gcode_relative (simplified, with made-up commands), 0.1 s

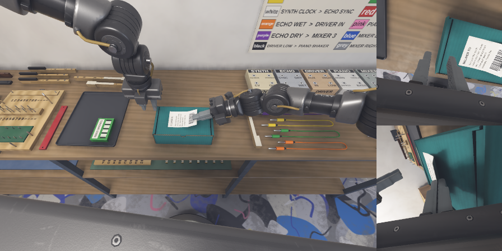R 518 28 90, -9 90 -44, 4 -43 -90, 0. L 500 195 151, 13 2 -99, 9 -100 0, 28. Base. Head 7 55. Camera 122 9 604, 57 7 -82, 12 -99 0

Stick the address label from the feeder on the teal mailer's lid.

G4 P0
